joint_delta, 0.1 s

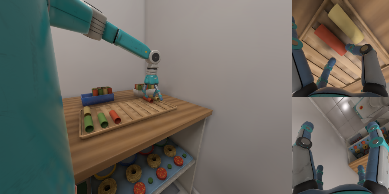R joints 147 53 -123 89 143 -82 -47, 451 -178 347, 0 0 -100, 0 100 0, 126, tips 0 -73 123, 72 0 123, 0 72 123, -72 0 123. L joints 91 76 -105 80 -76 67 11, 515 484 52, 1 7 -100, 99 -13 0, 33, tips 0 23 123, 96 0 109, 0 -23 123, -96 0 109. Torso joints 333. Base. Head 50 17. Camera 138 72 218, 61 74 -30, 77 -64 0

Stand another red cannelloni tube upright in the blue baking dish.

Rt500500500i500500500m500500500 L475486499489494474502490t500494500i500500500m500505500r500500500 B500500500 E499500
